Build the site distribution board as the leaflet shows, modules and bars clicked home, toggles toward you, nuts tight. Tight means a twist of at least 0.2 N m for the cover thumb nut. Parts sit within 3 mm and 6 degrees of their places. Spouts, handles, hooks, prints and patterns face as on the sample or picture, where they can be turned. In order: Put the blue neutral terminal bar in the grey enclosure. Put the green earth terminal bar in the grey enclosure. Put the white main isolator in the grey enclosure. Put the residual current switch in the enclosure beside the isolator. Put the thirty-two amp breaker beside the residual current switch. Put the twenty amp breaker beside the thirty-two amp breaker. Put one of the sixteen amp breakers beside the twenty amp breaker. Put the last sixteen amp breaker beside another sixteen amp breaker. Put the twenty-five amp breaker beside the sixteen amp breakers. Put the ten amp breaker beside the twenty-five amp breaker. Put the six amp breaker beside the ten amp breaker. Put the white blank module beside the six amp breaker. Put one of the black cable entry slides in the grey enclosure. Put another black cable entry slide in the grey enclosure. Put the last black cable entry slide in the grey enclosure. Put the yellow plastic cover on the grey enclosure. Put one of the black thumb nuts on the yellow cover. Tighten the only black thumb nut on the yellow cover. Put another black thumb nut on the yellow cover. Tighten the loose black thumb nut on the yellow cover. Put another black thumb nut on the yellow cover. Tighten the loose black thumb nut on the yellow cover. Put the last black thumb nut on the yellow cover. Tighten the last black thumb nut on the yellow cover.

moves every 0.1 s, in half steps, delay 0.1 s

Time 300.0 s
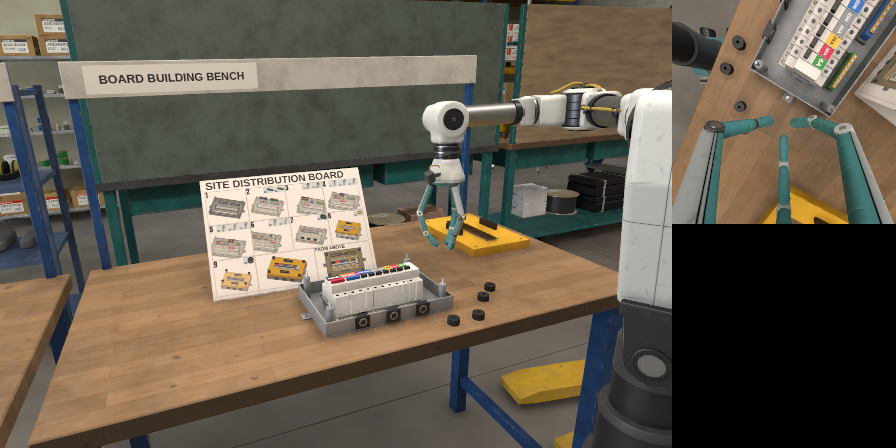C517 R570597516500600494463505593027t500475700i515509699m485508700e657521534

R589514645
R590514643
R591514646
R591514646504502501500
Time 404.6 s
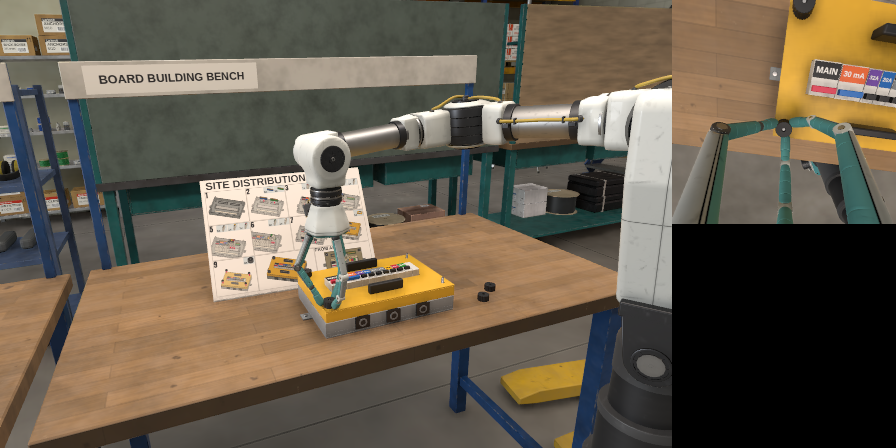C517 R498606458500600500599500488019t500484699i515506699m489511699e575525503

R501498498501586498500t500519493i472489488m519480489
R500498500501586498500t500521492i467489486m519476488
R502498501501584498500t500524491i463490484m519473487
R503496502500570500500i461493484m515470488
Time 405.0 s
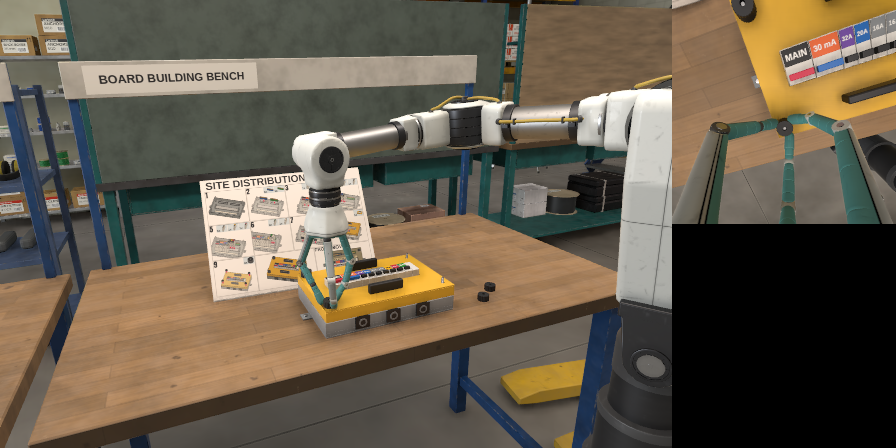C517 R498606459500600500584500446018t500485698i515501698m494514698e575526503

R500496497499554502500i465497487m516467487
R498496496500540500500i467500488m516464486
R498496496500532500500t501524491i467502488m514462486
R498496493500530500500t501524491i467504488m513460485
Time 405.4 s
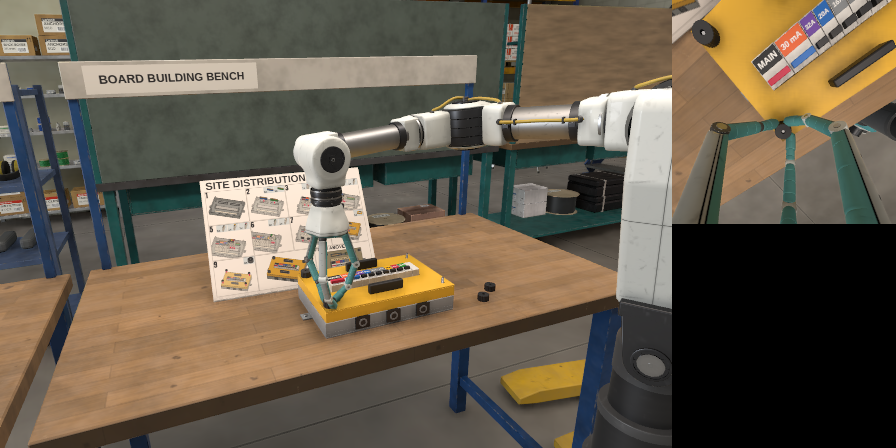C517 R498607459500600500567500426017t500485698i513499698m495516698e575526503

R498496493500530500500
R498494493500530500500t501523492i467507489
R498494493500530500500
R496494492502528501500t501524491i468509489
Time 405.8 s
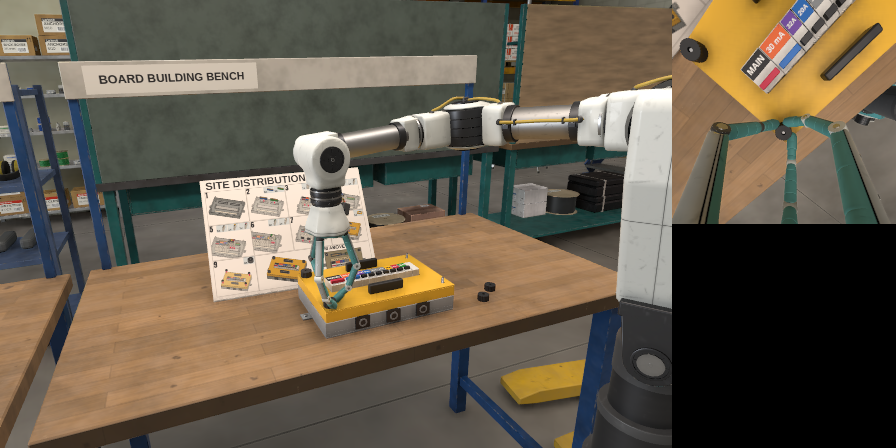C517 R499607459501600500554500416014t500487698i509498697m496517697e575526503

R493494489502528501500t501522491
R493494489502528501500
R493494489499530502500t501521491
R493494489499544502500t501521492
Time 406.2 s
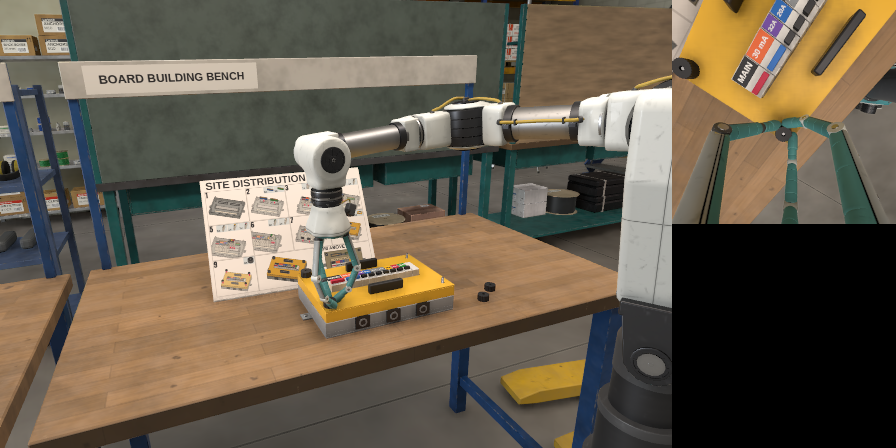C517 R499607460501600501541500409013t500488697i509498697m499518696e575526503

R493494489499562502500t501520492i470510489m509458487
R493492489499576502500t501520492
R492492488499580502500t500521492i474492488m512475491
R492492488499568502500
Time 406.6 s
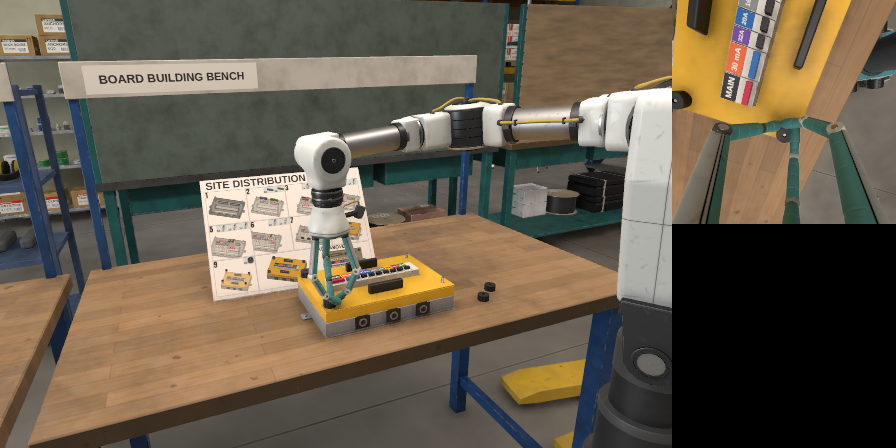C517 R499607460501600500506500400012t500489697i507495696m514511691e575526503

R492492488499552502500
R494492488499538502500m500481496
R494492488499532502500
R494492488499528502500t500523492i473497489m499482496
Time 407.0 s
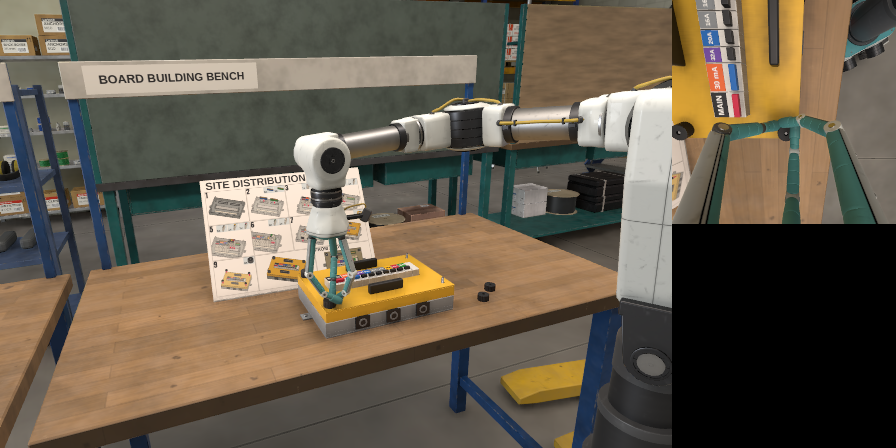C517 R499607460501600500481500402015t500489697i507492695m519508690e575526503

R494492488499530502500
R493492489499544502500t500524491e502494501
R493492489499562502500t500524491m500483496
R493492489500574500500i473497489
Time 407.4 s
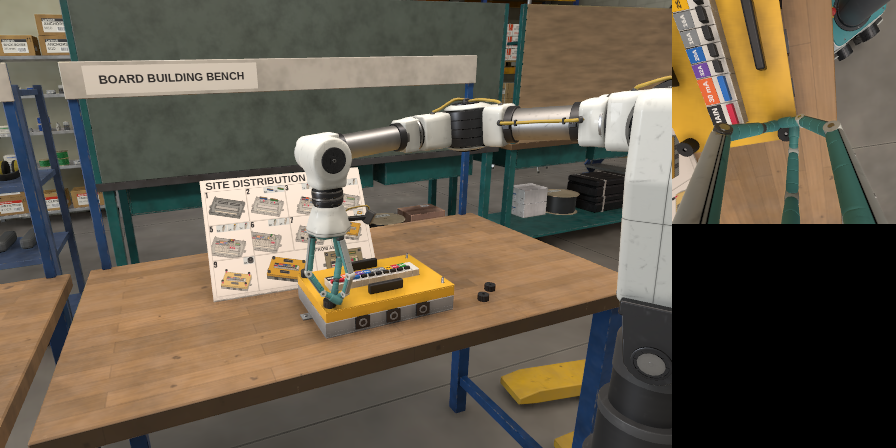C517 R499607459500600500460500408015t500490697i506491695m519506689e575526503

R493492489500578500500t500495502i500513505m478495510
R492492491500558500500i497512505
Ri496511504m479496509
R490498500500516503500t500507498i492509500m488493504
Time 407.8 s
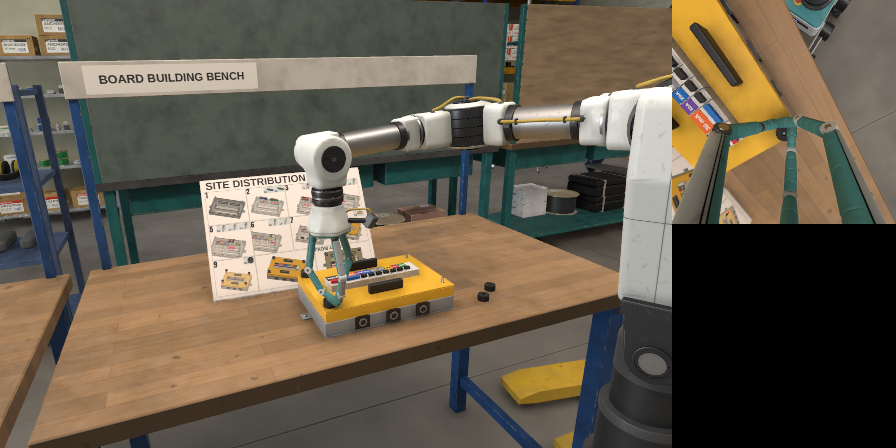C517 R500606458501600500432501427017t500484700i505489697m516503693e574526503

R489498501t500518494i482503494m500488498
Rt500527489i471498486m509482491
Rt500527489i470497486m511481490
R500498497500500500500
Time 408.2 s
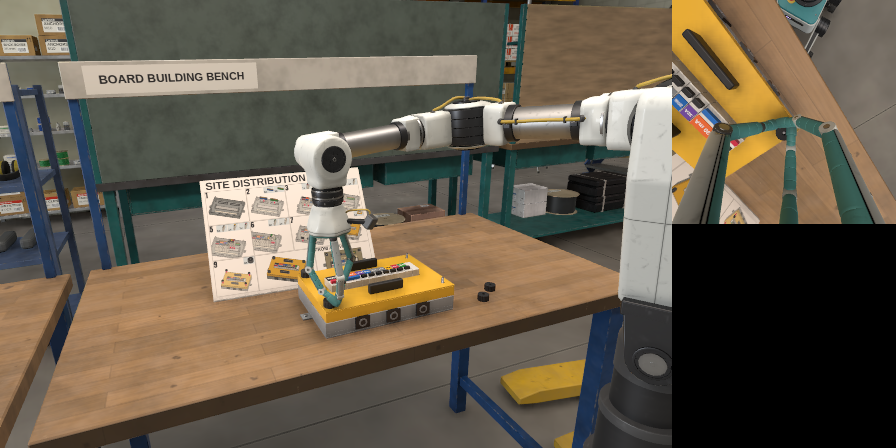C517 R499606458501600500429500429017t500487699i504488696m519502692e575526503

hold
hold
Rt500522491
hold
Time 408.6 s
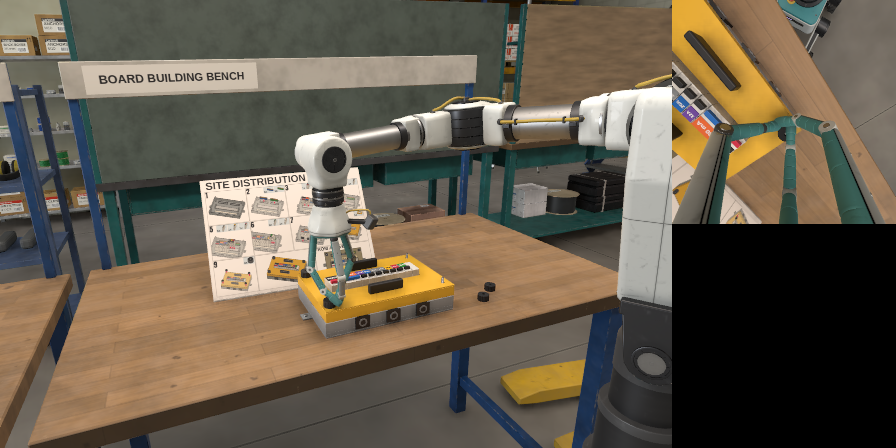C517 R500607459501600500429501430018t500490698i506486696m520500692e575526503

R500498497500500500500
hold
Rt500521491i470500487
Rt500520492
Rt500519492i471501488
Rt500518492i473498488m509485491
R492496494502494501500t500512494i480502491m501489495
R488494493500486503500t500498499i498512499m482500503
R486492492500470503500t500486502i515522504m464510507
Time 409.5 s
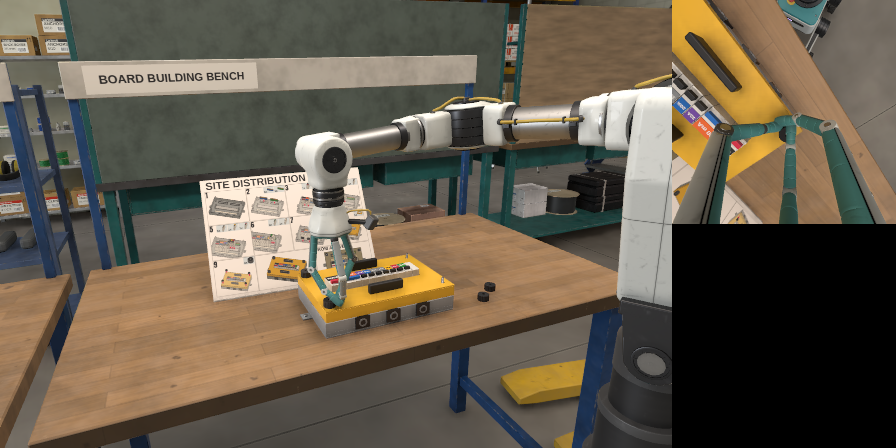C517 R500607459501600500429501429017t500491696i507486695m520501692e575526503

R487492494499452502500t500484503i518524506m462512508
R486494499499424502500m459512509
R485494506500396503500t500497501i505513502m455513510
R485494506500374503500i499505500m449515511
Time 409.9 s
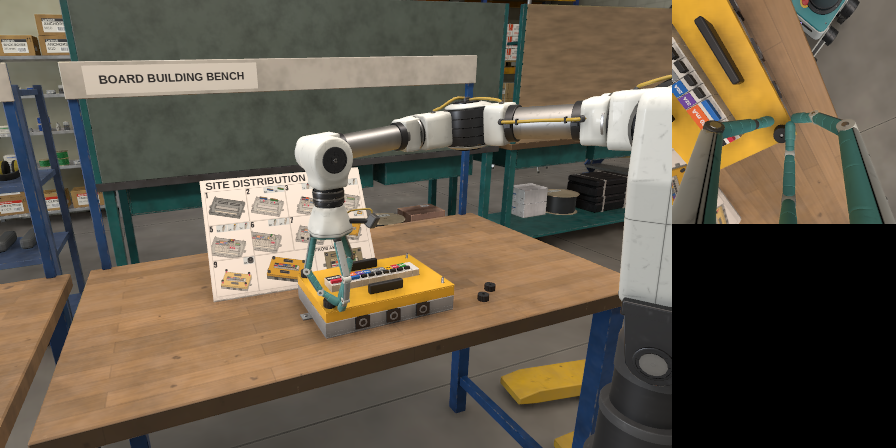C517 R500607457501600500451500413030t500475699i524510700m512504689e575526503

R485494506500364503500t500502500m443516512
R488500506502360501500t500501500i498500500m444512510
R497502498500358500500i498499500m493500501
R502496497500358500500m520493499
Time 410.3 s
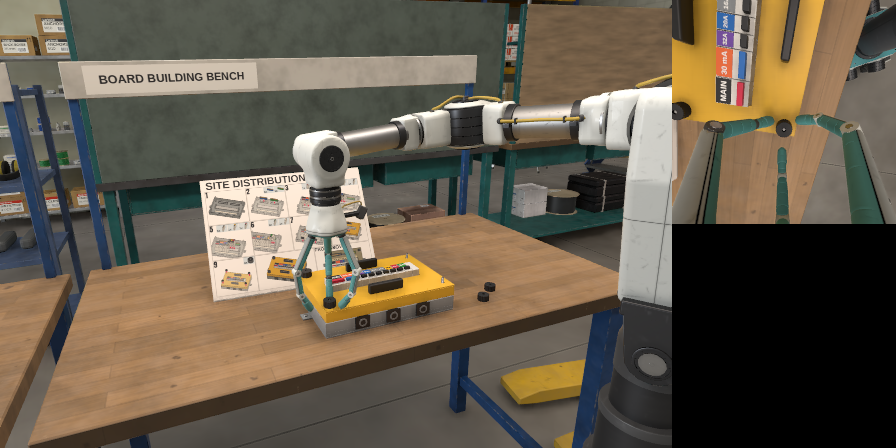C517 R498607458500600500521500402054t500476699i522513700m454520701e574525503

R504496498500358500500t500501500i498499500m524492498
R501498498500358500500m515495498
R501498498500360500500
R501498496500372500500
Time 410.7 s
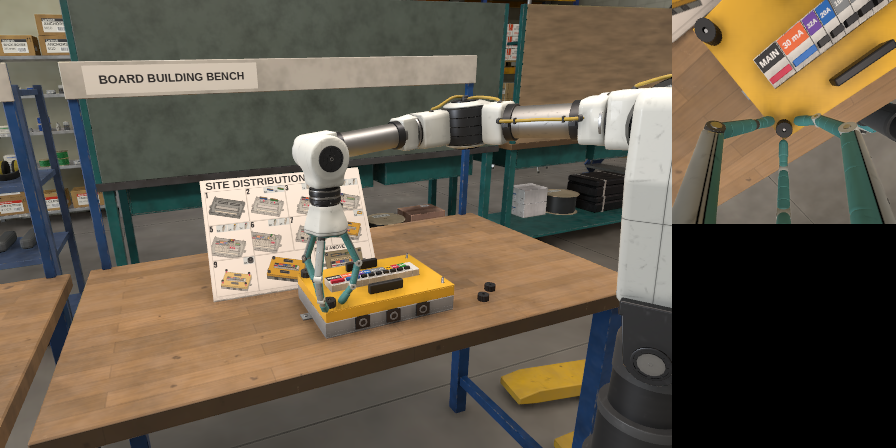C517 R498606459500600500583500444034t500477699i520512700m479512699e575525503

R501498496500390500500i499499500
R500498497500406500500m501500500
R500498497500416500500
R501498498500436500500
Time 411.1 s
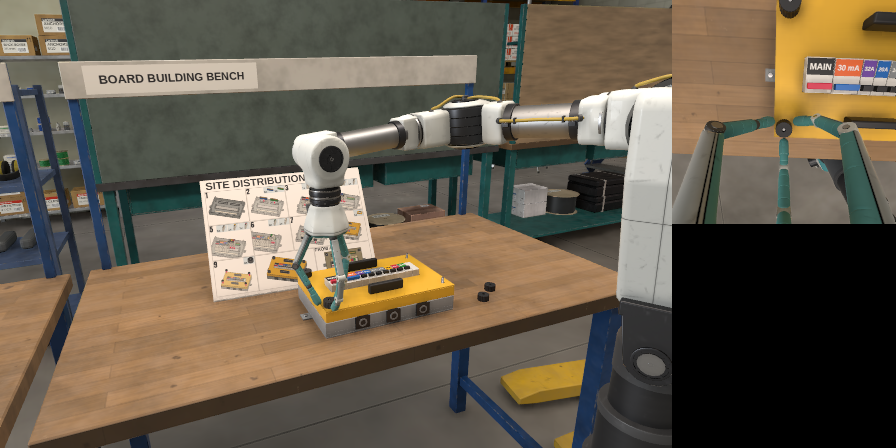C517 R498606458500600500600500500033t500477699i519511700m480512699e575525503

hold
hold
hold
hold
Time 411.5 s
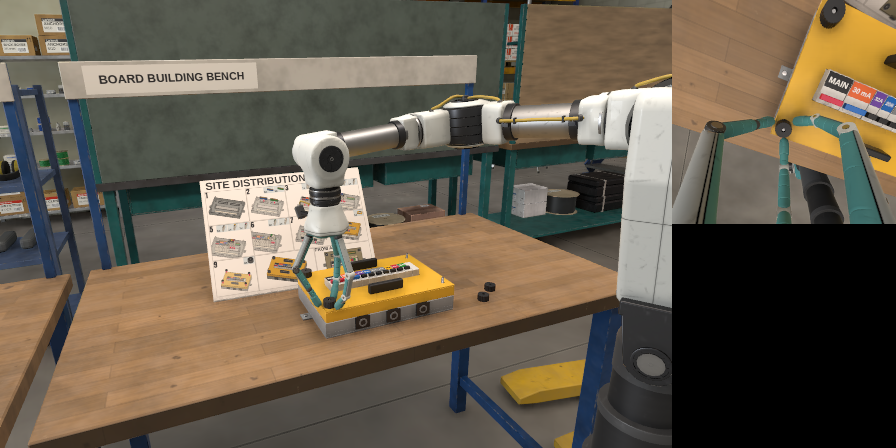C517 R498606459500600500598500522032t500477699i519511700m480512699e575525503

hold
R501498496502504501500t500501500i498499500m501499500
R501498496502510501500t500504500i495497500m504498500
R500498497500514500500t500504500m504498500
R500498497500522500500t500504500i495497500m504498500
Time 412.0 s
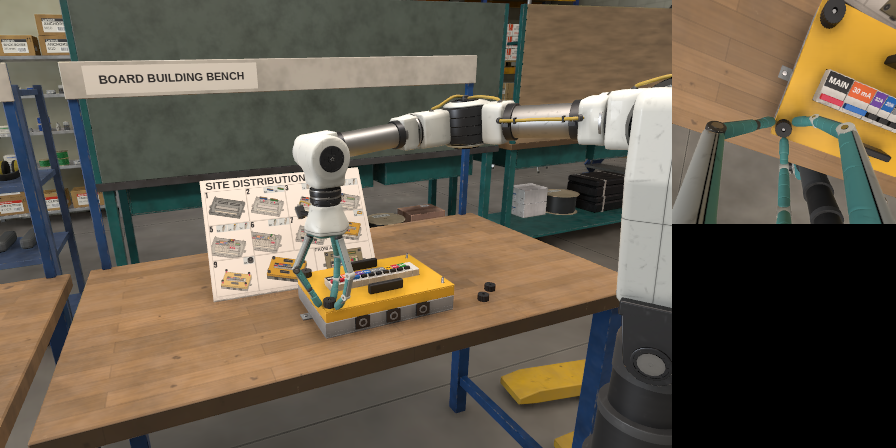C517 R498606458500600500598500520026t500480699i516509700m483510699e575525503

R500498497500540500500t500504500i499500499m504498500
R501498496500560500500t500504500m504497500
R501498496500576500500t500504499i492496497m505496498
R500498497500582500500t500512495i481489493m515489493
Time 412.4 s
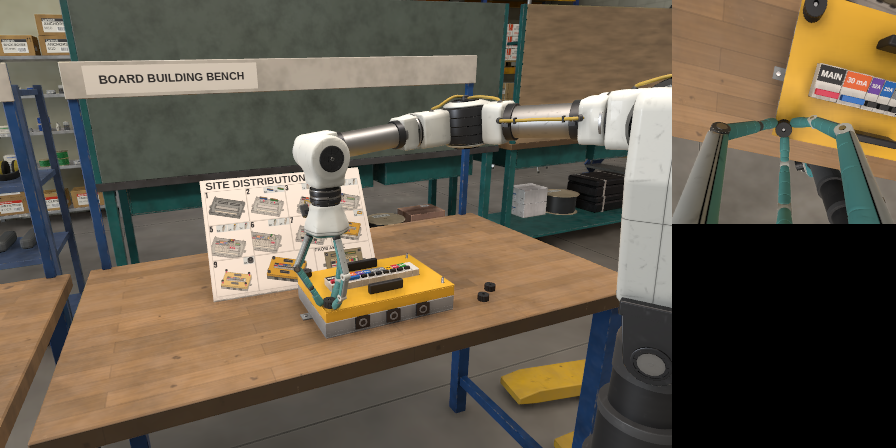C517 R498606458500600500600500498022t500483700i515509699m486510700e575525503

R500498500500584500500t500517493i476486490m519485490
R500498500500586500500t500518493i475488490m518483491
R500498500502586501500t500520493i470488488m518479490
R500496500500584500500t500523491i466489486m518475489
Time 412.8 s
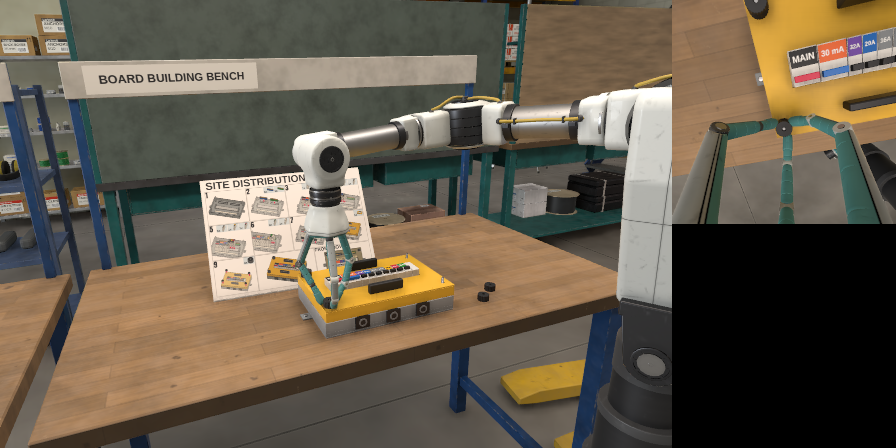C517 R498606458500600500589500454019t500483698i515504699m491513698e575526503

R498496496500570500500t500523491i467491486m520471487
R498496496500552500500t500523491i468494487m518469487
R498496496500540500500i467496487m516466486
R498496496502532501500i466498487m513464487
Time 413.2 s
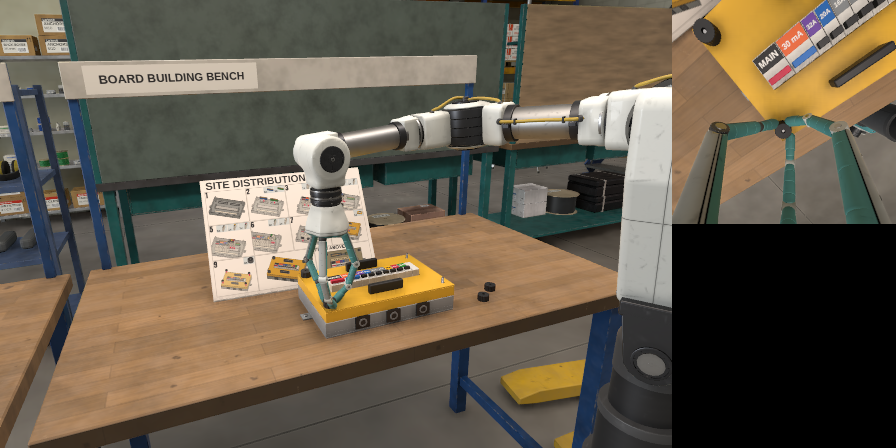C517 R498606459500600500567500426018t500484698i514500698m494516698e575526503

R498496496500530500500i466500487m513462486
R500496497500530500500t501522492i465502487m514461486
R500496497500530500500t501522492i464504488
R501496496500530500500
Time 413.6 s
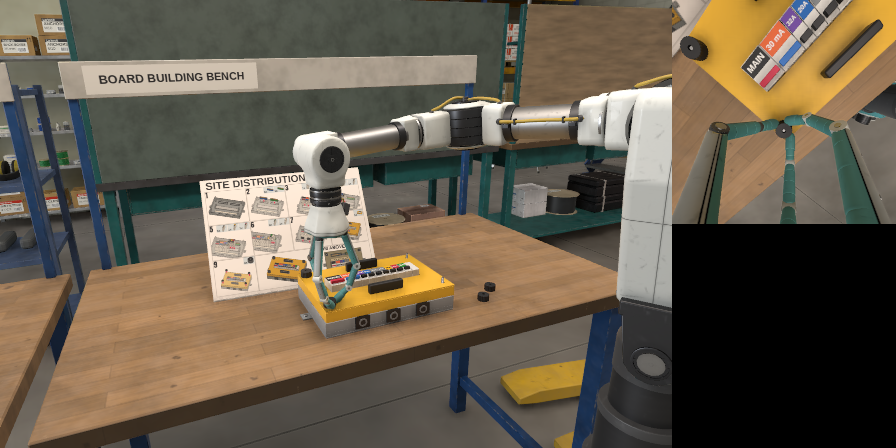C517 R498606459500600500554500416018t500485698i514499698m494515698e575526503

R500498497500498500500t501522492i463507488
R497498495t501523491i466509488m514460485
hold
Rt501521492
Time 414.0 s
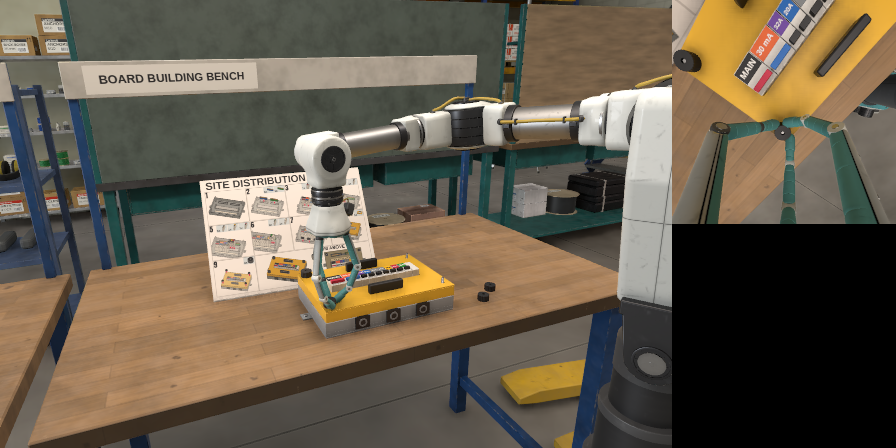C517 R499606459501600500552499415015t500486697i510499698m491516698e575526503

hold
hold
R493498492502508501500
R493498492502518501500
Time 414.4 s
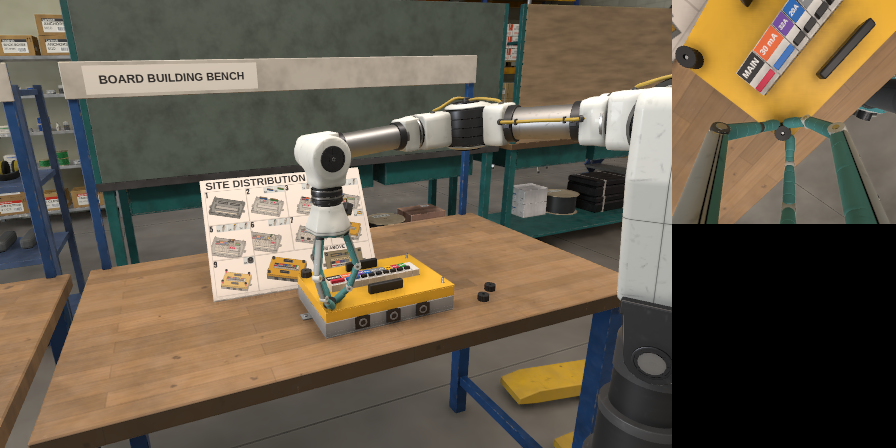C517 R499606459501600500552499415015t500486697i510499698m491516698e575526503

R493498492502520501500
hold
hold
Rt501520493i467508488
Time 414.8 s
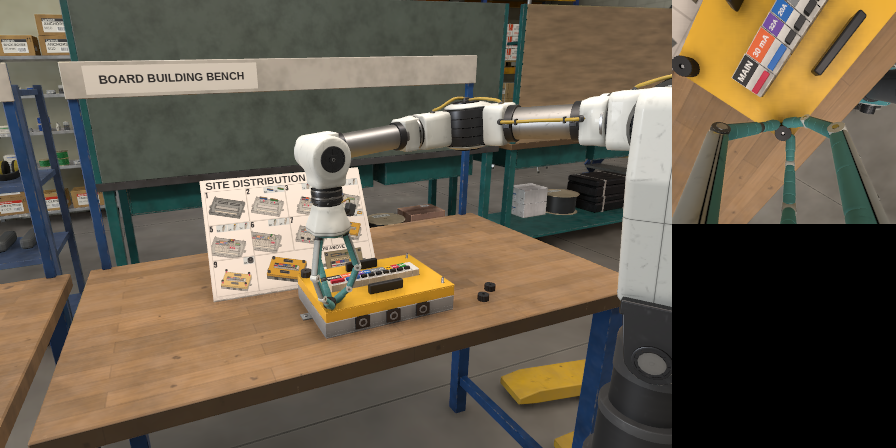C517 R499606459501600500545500411015t500487697i510499698m492517698e575526503

Rt501520493
Rt501520493
Rt501520493
R493498492499508502500t501520493
R493498492499516502500t501520493
R493498492499518502500t501520493
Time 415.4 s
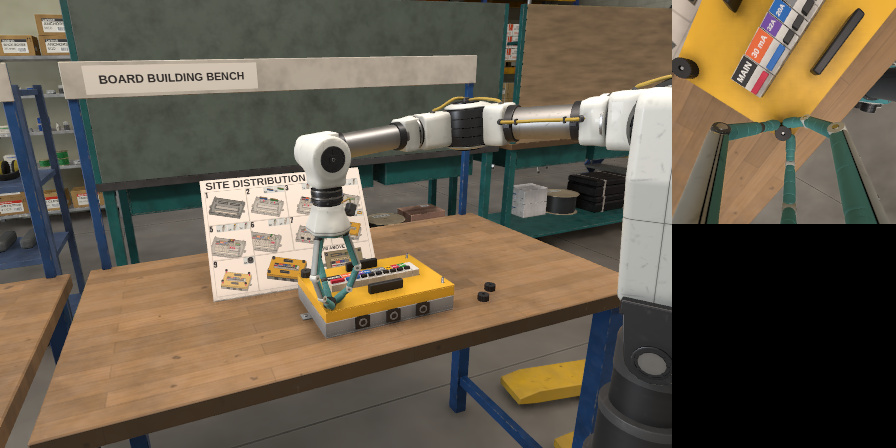C517 R499606459501600500542500409015t500487697i510499698m493517698e575526503

Rt501520493
Rt501519493
Rt501519493
Rt502519493
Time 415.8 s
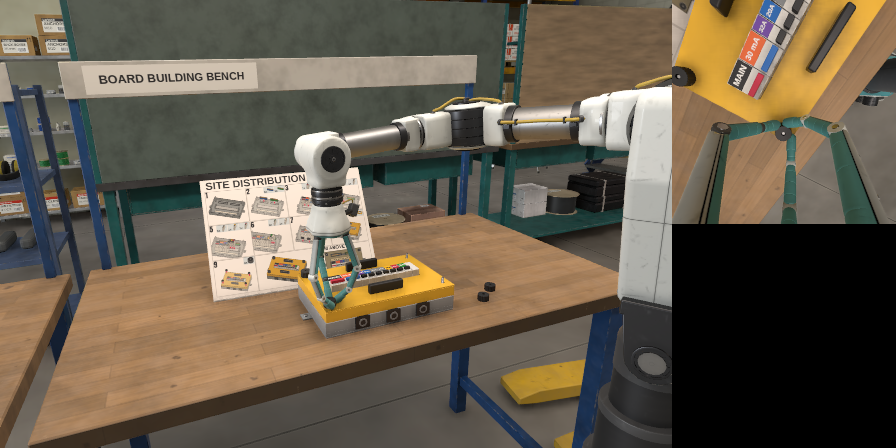C517 R499607459501600500537500407015t500488697i510498697m493518698e575526503

Rt502519493
Rt502519493
R493496492500508500500t502519493
R493496492500516500500t502519493
R493496492502516501500t502519493i467508488
Rt502519493
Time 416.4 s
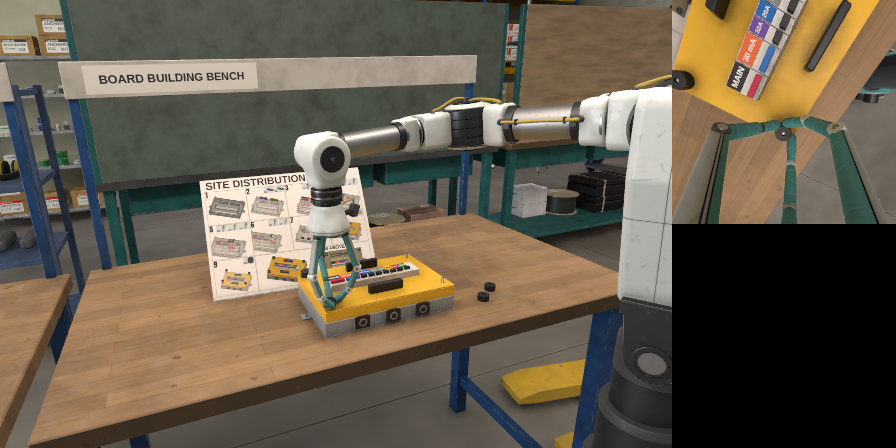C517 R499607459501600500532500405015t500488697i510498697m494518698e575526503

R493496492500506503500t502519493
Rt502519493
Rt502519493
Rt502519493
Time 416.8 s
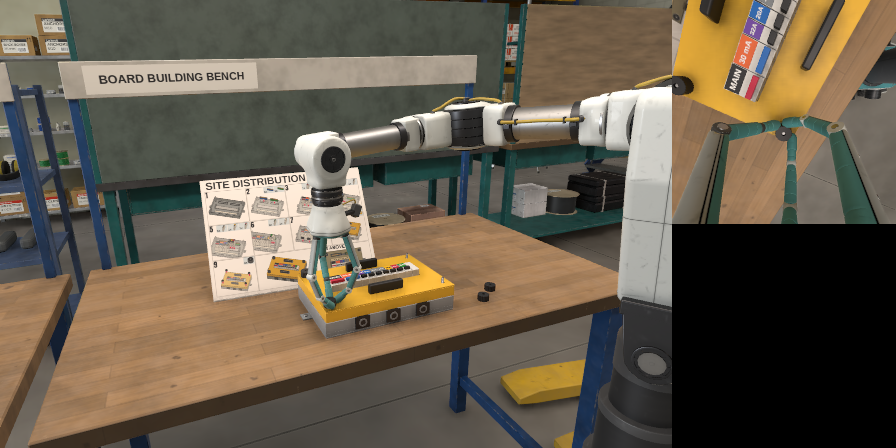C517 R499607459501600500529500404015t500488697i510498697m495518698e575526503

Rt502519493
R493496492500508500500t502519493
R493496492500516500500t502519493
R493496492500518500500t502519493
Rt502519493
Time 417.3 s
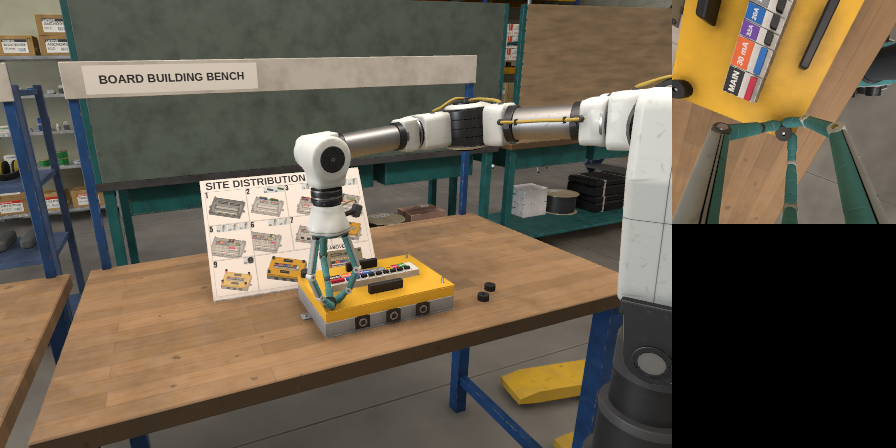C517 R499607459501600500524500403015t500488697i510497697m496518697e575526503

Rt502519493i466509488
Rt502519492
Rt502519492
R493496492t502519493
R500498497500500500500t502519493
Rt502519493
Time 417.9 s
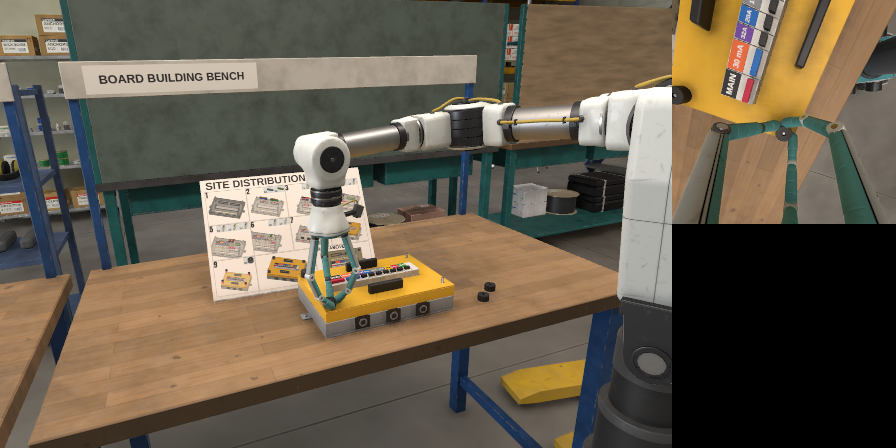C517 R499607459501600500521500402014t500488697i509497697m496518697e575526503

Rt502519493
Rt502519493i468510488
R500498497t502519493
Rt502519493
Rt502519493
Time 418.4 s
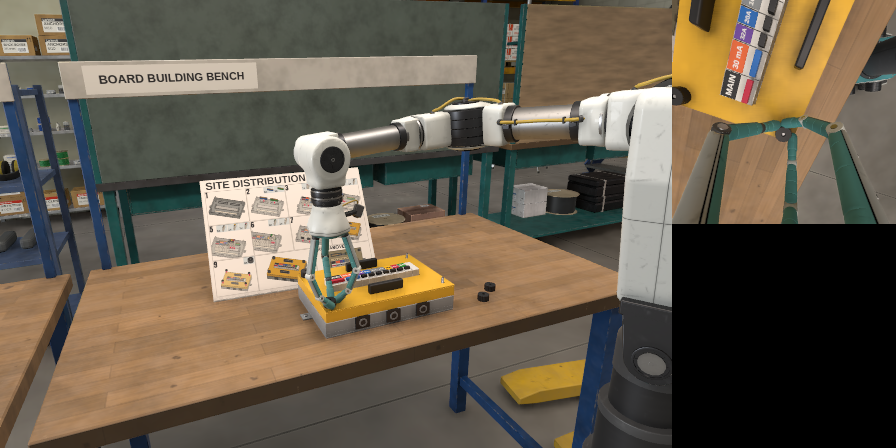C517 R499607459501600500521500402013t500488697i508497697m495518697e575526503

Rt502519493i469510489
Rt502519493
R500498497t502519493
Rt502519493
Rt502519493
Rt502519493
Rt501512495i481504493m509472492
Rt500503499i495502499m502493499
Rt500499500i501501500m500501500
Rt500499500i501502500m499501500
Rt500498500i501502500m498500500
Rt500498500i501503500m497500500
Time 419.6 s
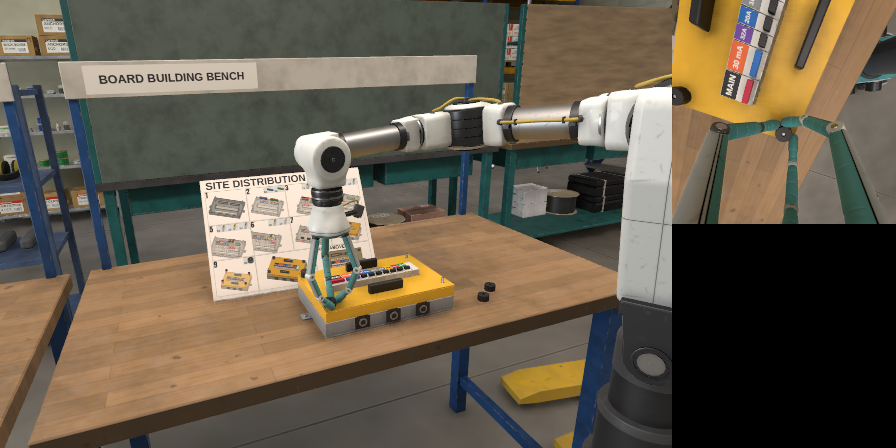C517 R499607459501600500521500402018t500486697i510496697m494521698e575526504

Rt500492501i508509501m491499501
Rt500491502i513515502m488500502
Ri511514502m488494502
Rt500497501i505507501m493494501
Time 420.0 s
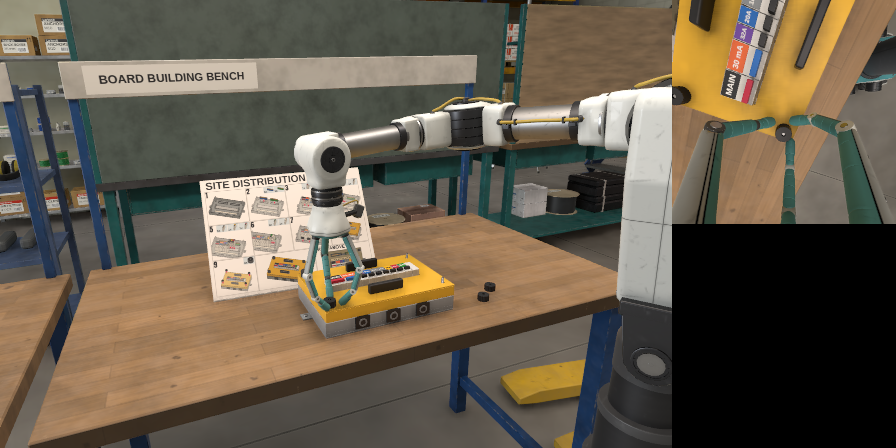C517 R499607459501600500521500402036t500476699i522511699m482519699e575526503

Ri500502500
Ri499500500m497496500
Rt500499500
Rm497497500
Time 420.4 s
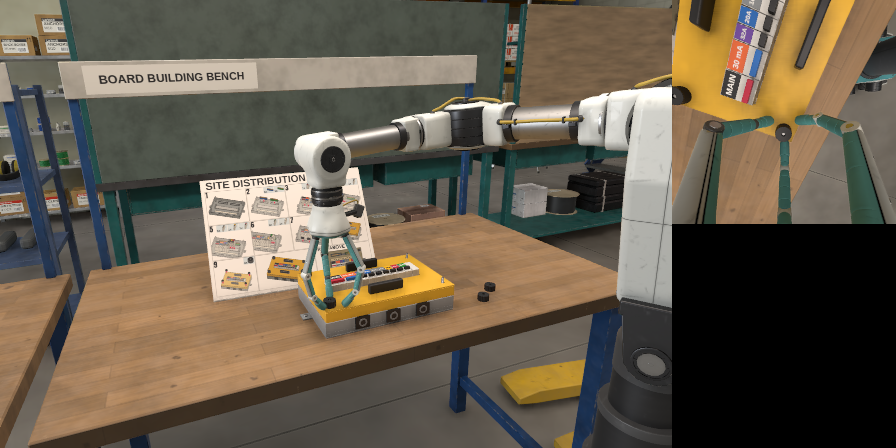C517 R499607459501600500521500402037t500475699i522513699m478512699e575526504

hold
Rm500501500
Rm501502500
hold
Rm501501500
R500498497500496500500t500503500i497499500m503499500
R493496492500480503500t500506499i492496498m509495498
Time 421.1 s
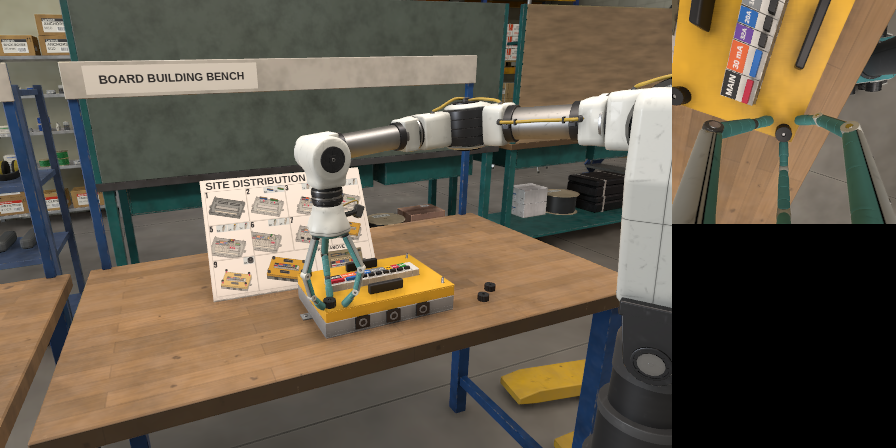C517 R499607459501600500521500402037t500476699i521512699m478512700e575526504

R489496488500458503500t500513496i484491495m518490494
R489496488499430504500t500517494i478487491m526486490
R490496490500414503500t500495502i506503503m497503501
R490494490499418502500t500492503i508505503m495505502
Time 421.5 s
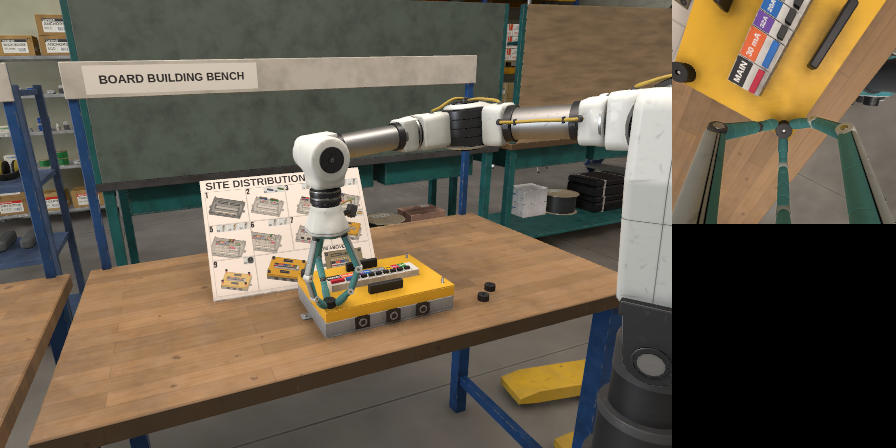C517 R498607459500600500549500413021t500483697i514509697m484507698e575526503

R492496491499434502500t500492503i509504503m495506502
R495498493499458502500t500497501i504501501m498502501
Rt500501500i499499500
Rm501499500
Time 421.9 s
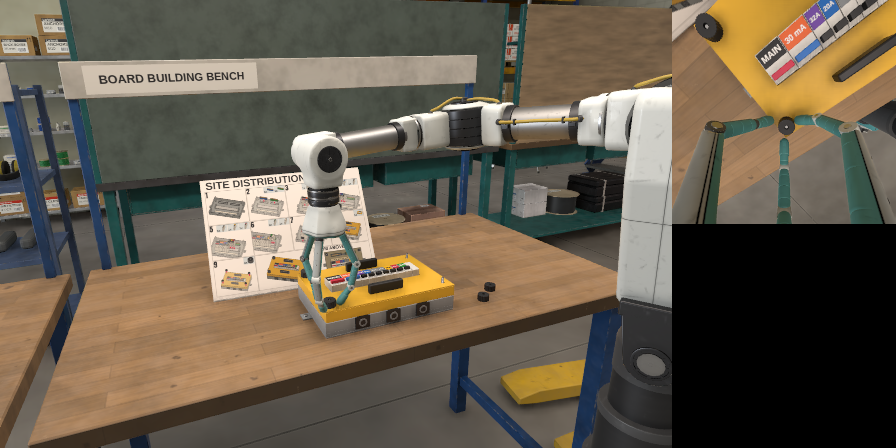C517 R497606458499600499572500430035t500476700i521512700m480512700e574526502

hold
hold
Rt500502500m501499500
Rt500506500m505497500
hold
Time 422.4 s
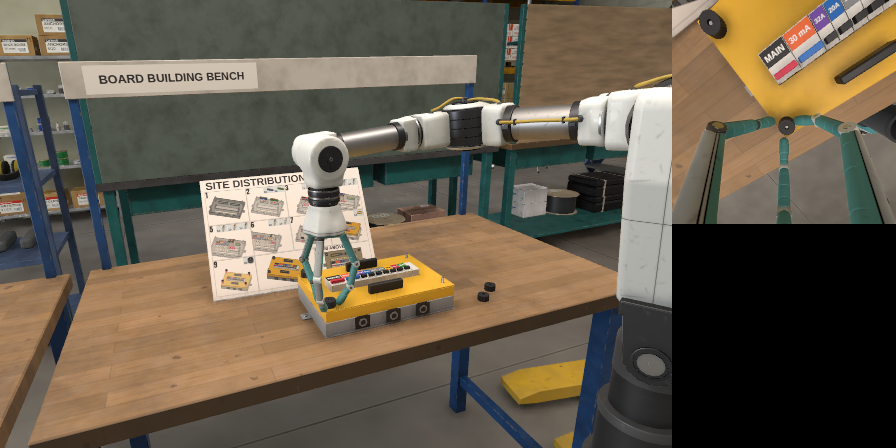C517 R497606458499600499573500431030t500480700i521512700m482510700e574526503

Rt500506500m505497500
Rt500506500m505497500
Rt500506500m505497500
Rt500500499m505497500
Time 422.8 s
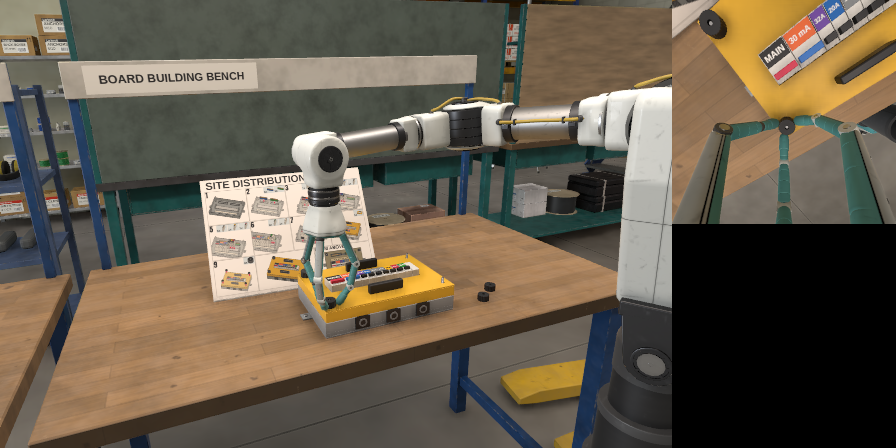C517 R497606458499600499573500431022t500485700i521512700m488507700e574526503

Rt500504499i496498499m503498499
Rt500514495i484491495m514492494
Rt500521492i476486490m522488489
Ri477486491
Rt500521492i475484490m523488489
Rt500523491i472481488m525486488
R502496497501506498500t500525490i469479486m528485486
R504496498501512498500
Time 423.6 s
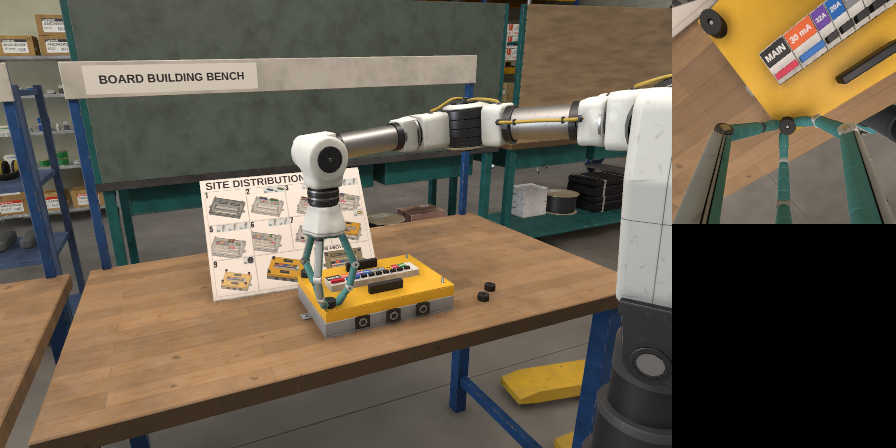C517 R496606457499600499573500431017t500488699i519512699m492504699e574526502

R503496500501522498500i469480486m527487486
R503496500500528500500
R503496500502534501500
R506496499502536501500
